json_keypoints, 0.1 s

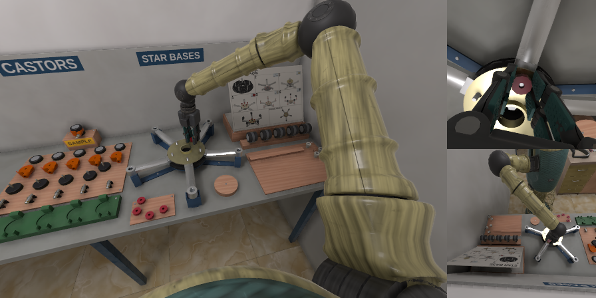R 806 -175 95, 0 0 -100, -72 -69 0, 26. Base. Head -24 42. Camera 127 -35 624, 68 -30 -66, -40 -91 0
{"arm": {"points": [806.0, -174.7, 214.7, 822.2, -159.0, 94.6, 789.1, -190.9, 94.8]}, "base": [0.0, 0.0, 0.000], "head": [-0.417, 0.725]}

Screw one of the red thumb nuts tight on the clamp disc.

{"arm": {"points": [805.6, -174.4, 214.8, 822.8, -169.0, 94.8, 787.5, -180.1, 94.9]}, "base": [-0.1, 0.0, 0.000], "head": [-0.415, 0.725]}
